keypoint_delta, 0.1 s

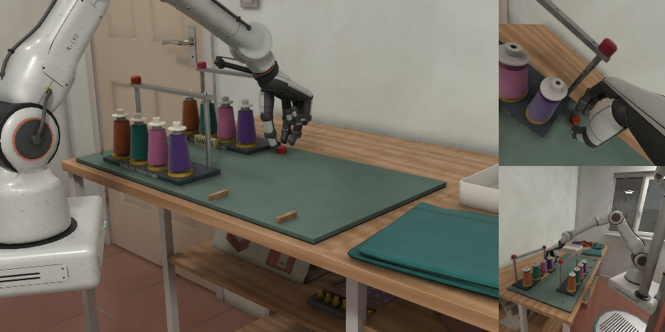R 67 416 1668, 0 100 0, 65 0 76, 37, tips 21 37 176, 34 95 178, 9 96 178, -14 57 94, -31 55 84. Base. Camera 466, -1 28 96, 100 3 0

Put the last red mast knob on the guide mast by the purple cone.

R498513502498499497504499504t500500500i500500500r500500500l500500500 B500500500
